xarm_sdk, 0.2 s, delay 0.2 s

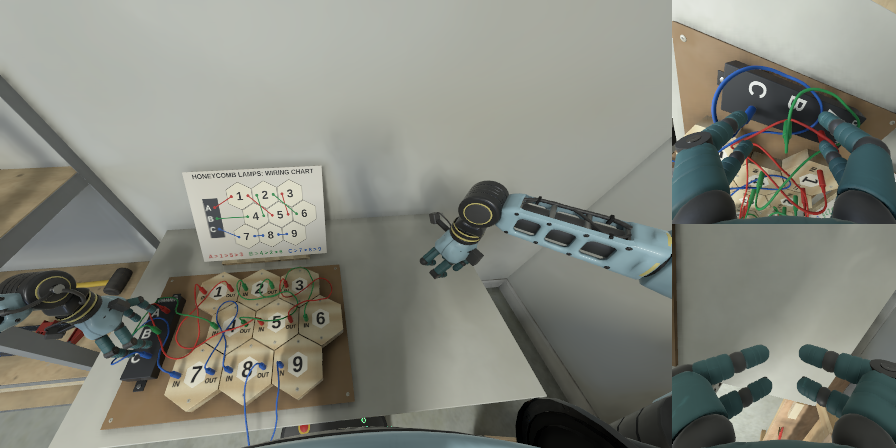R 403 -301 171, -2 -1 -100, 34 -94 0, 25, tips 18 -20 109, 19 21 109, -19 20 109, -19 -19 109. L 345 456 88, -1 -16 -99, 94 35 -7, 73, tips 19 43 131, 19 -46 131, -19 -44 131, -19 49 132. Base. Head -5 48. Camera 131 -6 671, 67 -6 -74, -9 -100 0
right.set_servo_cartesian([402.9, -300.9, 171.4, -180.0, 1.0, 20.1])
right.set_gripper_position(187)
right.move_thumb(18.5, -20.2, 108.7)
right.move_index(18.6, 20.6, 108.5)
right.move_middle(-18.6, 20.2, 108.9)
right.move_ring(-18.6, -19.4, 108.8)
left.set_servo_cartesian([345.1, 455.9, 88.2, -175.9, 8.5, 110.9])
left.set_gripper_position(558)
left.move_thumb(18.6, 43.4, 130.7)
left.move_index(18.6, -46.1, 131.2)
left.move_middle(-18.6, -43.9, 131.1)
left.move_ring(-18.6, 49.3, 132.1)
base.move(0.0, 0.0, 0.0)
head.move(-5.0, 48.0)

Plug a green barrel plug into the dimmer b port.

right.set_servo_cartesian([403.0, -300.8, 171.3, -180.0, 1.0, 20.1])
right.move_index(18.6, 20.8, 108.6)
right.move_middle(-18.6, 20.2, 108.8)
right.move_ring(-18.6, -18.8, 108.2)
left.set_servo_cartesian([345.9, 457.0, 142.6, -176.0, 8.5, 111.0])
left.set_gripper_position(554)
left.move_thumb(18.6, 43.6, 130.7)
left.move_index(18.6, -45.3, 131.2)
left.move_middle(-18.6, -43.8, 130.9)
left.move_ring(-18.6, 52.7, 130.3)
base.move(-0.2, 0.0, 0.0)
